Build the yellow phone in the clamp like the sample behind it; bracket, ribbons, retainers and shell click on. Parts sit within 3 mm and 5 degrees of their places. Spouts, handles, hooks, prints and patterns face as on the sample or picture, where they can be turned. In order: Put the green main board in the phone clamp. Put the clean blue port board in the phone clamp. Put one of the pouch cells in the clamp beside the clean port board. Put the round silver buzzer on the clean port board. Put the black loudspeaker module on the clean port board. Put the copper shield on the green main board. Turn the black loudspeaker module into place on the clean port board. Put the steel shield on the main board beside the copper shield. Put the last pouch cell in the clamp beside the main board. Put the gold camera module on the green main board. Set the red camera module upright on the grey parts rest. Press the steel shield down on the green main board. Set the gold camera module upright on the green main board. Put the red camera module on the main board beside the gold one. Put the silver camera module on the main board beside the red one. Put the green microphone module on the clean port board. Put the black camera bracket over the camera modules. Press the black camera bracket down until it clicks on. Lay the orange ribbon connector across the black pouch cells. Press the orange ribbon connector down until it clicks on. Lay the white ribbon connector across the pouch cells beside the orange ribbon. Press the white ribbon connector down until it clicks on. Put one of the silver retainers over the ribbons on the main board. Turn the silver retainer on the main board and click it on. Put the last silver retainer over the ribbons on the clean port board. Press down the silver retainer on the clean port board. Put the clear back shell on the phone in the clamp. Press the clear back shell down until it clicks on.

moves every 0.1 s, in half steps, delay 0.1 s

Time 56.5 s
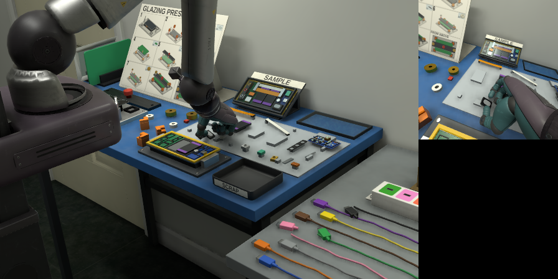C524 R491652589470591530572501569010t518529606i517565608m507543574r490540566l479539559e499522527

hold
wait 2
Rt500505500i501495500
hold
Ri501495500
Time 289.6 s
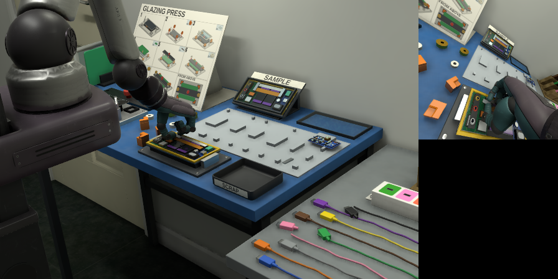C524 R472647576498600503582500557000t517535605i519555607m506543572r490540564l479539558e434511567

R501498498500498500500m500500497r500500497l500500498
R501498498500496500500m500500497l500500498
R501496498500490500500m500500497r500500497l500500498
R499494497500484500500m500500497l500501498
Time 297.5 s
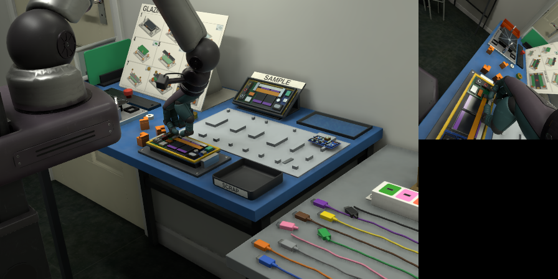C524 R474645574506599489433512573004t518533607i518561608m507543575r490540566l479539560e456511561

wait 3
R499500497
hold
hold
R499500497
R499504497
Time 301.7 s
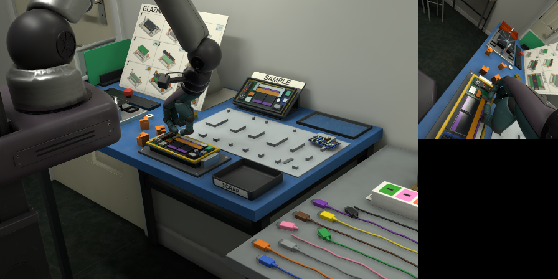C524 R475644575504599491433510574004t518533607i518561608m507543575r490540566l479539560e457510560

R558486474
R581490463503504503500
R598492456503504503500
R614496449503506503500
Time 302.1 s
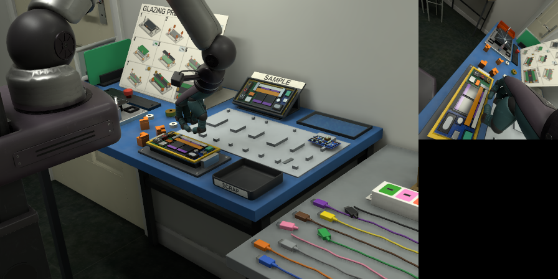C524 R484642571503600492434508575004t518533607i518561608m507543575r490540566l479539560e461511558

R619498447
R621502445503506503500
R621506445
R623510446503506503500
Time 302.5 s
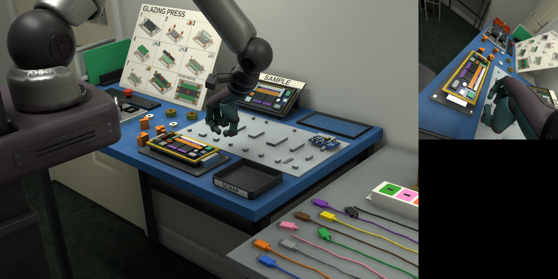C524 R503642563501600493436506577004t518533607i518561608m507543575r490540566l479539560e473516555

R621514445504504501500
R621520447504504501500
R616526448504504501500
R603532456504504501500
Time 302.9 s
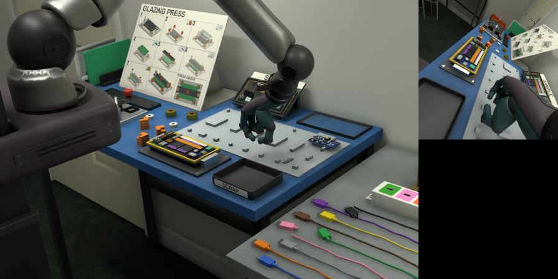C524 R523644555500600495438504578004t518533607i518561608m507543575r490540566l479539560e486524549

R584536462504504501500
R556538473
R533534484
R515524493
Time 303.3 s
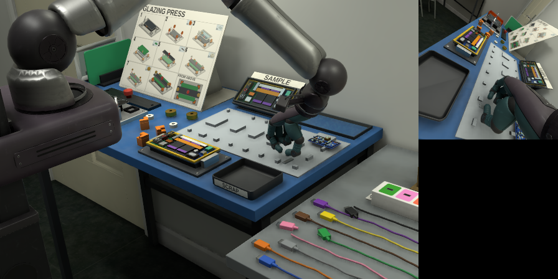C524 R536650549498600497439501579004t518533607i518561608m507543575r490540566l479539560e496535543

hold
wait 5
R498498499
hold
hold
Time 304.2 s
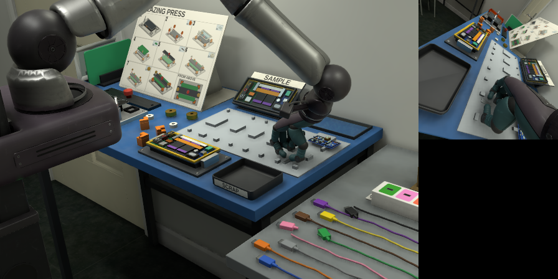C524 R538653549499600497439502580004t518533607i518561608m507543575r490540566l479539560e498538542

R498500499
R496502501503500503500
R496504501
R496506499
R499506497
R499506497
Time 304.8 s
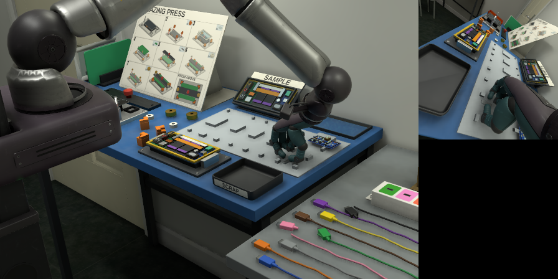C524 R537653549497600498439500580004t518533607i518561608m507543575r490540566l479539560e498539542

R498506499
R498504499
R498504499
hold
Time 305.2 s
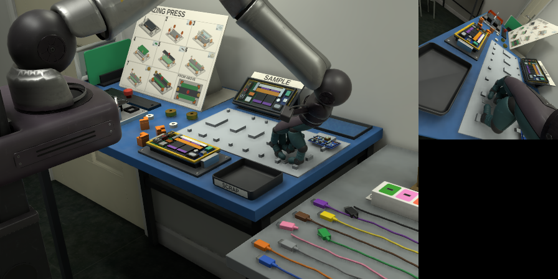C524 R537654549497600498439500580004t518533607i518561608m507543575r490540566l479539560e498540541

hold
R498498499
hold
Ri499500500
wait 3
R501500498t500504500i501495500
hold
Rt500504500i501495500
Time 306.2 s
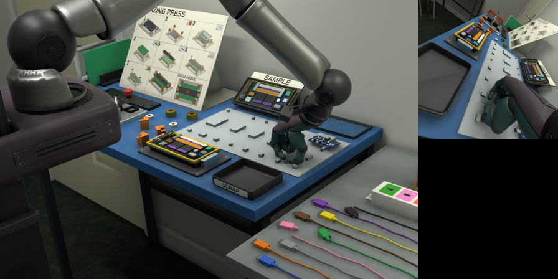C524 R537654549497600498439500580001t518535607i518559608m507543575r490540566l479539560e498540542

Ri500495500
Rt500497499i500499499
Rt500500498i500497498m500500498r500501499l500500499
Rt500502498m500500497r500500497l500500497
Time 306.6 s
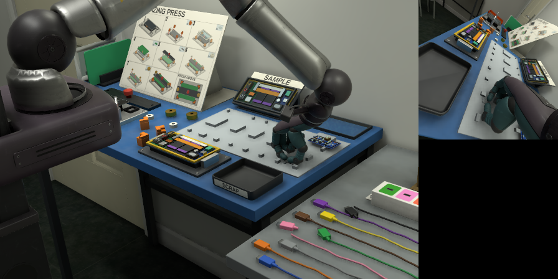C524 R537654549497600498439500580000t518535606i519556608m507543575r490540566l479539560e498540541

R498498499t500504499i500497499m500500497
R498496499m500500497r500500497
R496490499m500500497r500500497l501501498
R491482501i501496498m500500497l501501498
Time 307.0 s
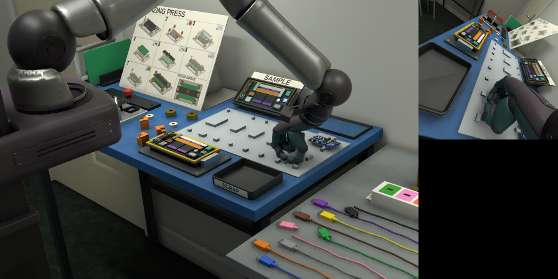C524 R537654549497600498439500580000t518536606i519555608m507543571r490540562l479539557e498540541

R480468503m500500497r500500497l500501498
R463460508500498500500
R438456514t500504498m500500497r500501498l500500498
R417458519500496500500
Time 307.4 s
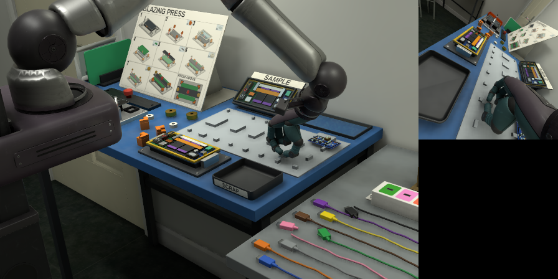C524 R534650550497600498439500579000t518536607i519555608m507543567r490540559l478541554e496536543

R398464523498496499500
R387472526498494499500m500501498r500501499l500501499
R382480526498494499500
R380486527498494499500
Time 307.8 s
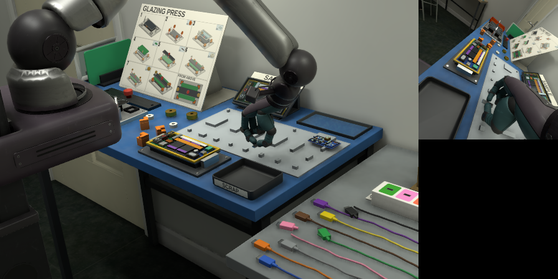C524 R518644554498600497437501578000t518536607i519555608m507544565r490541558l478541553e488525548

R380492527498494499500
R382498526498494499500
R395504522
R413508518500496500500
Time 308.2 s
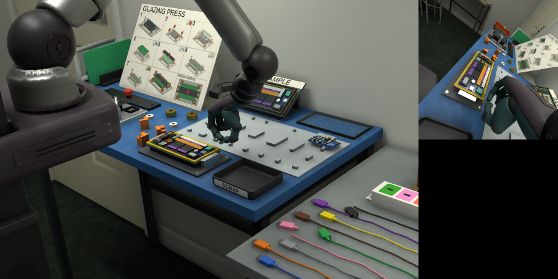C524 R499643558499600496435502576000t518536607i519555608m507544564r490541558l478541552e477517552

R437512511
R457512508
R478510503499498502500
hold
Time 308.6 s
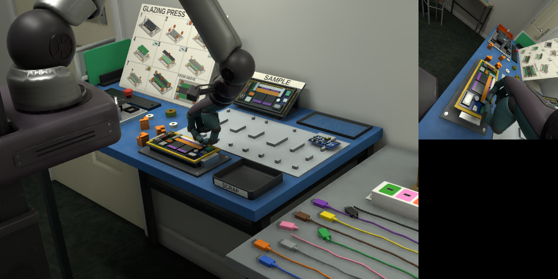C524 R489645561499600496434502575000t518536607i519555608m507544564r490541558l478541552e472515555

hold
hold
R499498497
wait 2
R500502500499500502500
R500504500499500504500
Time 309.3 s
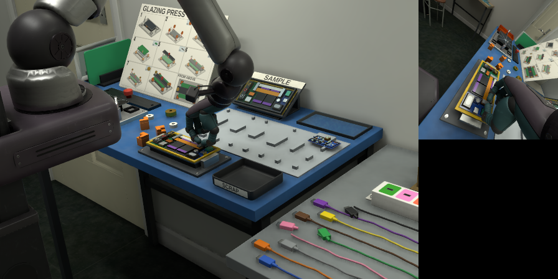C524 R488645561498600496433502574000t518536607i519555608m507544564r490541558l478541552e472515555

hold
R499504497
hold
R499502497
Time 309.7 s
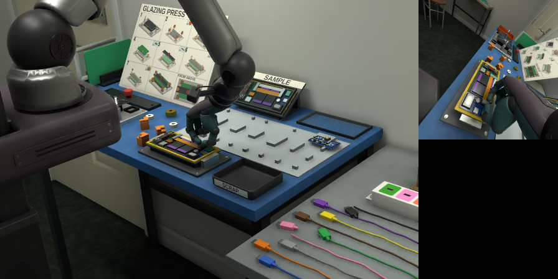C524 R488646561497600495433501574000t518536607i519555608m507544564r490541558l478541552e473516555

hold
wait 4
R501500498
hold
hold
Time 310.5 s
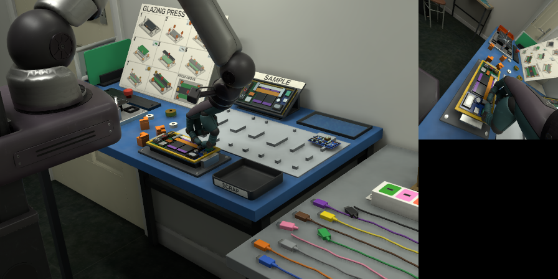C524 R488646561497600495433501574000t517536607i519555608m507544564r490541558l478541552e473517556

Rt501503499i500497499r500501500
Rt500501500i500499500r500501500
Rt500498500i500502500r500499500
Rt500496501i500504500r500499500
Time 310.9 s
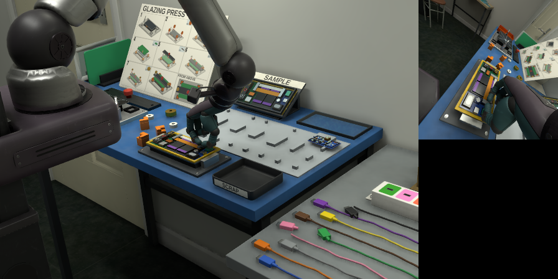C524 R488646561496600495433501574000t518536607i519555608m507544564r490542558l478541552e473517556

hold
R499500497t500499500i499504500m500499504r500500502l500499502
Rr500500503
Rr500500502
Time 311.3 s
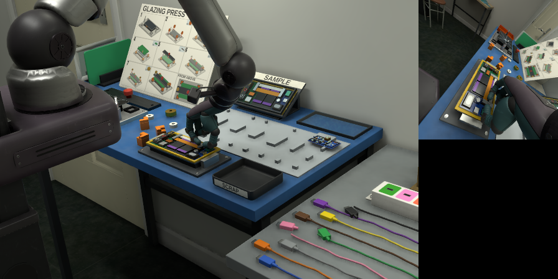C524 R488647561497600495433501574004t518533607i519559608m507544565r490541558l478541553e473517556

Rr500500502l500500502
Rm500500501
R499498497
R501494498
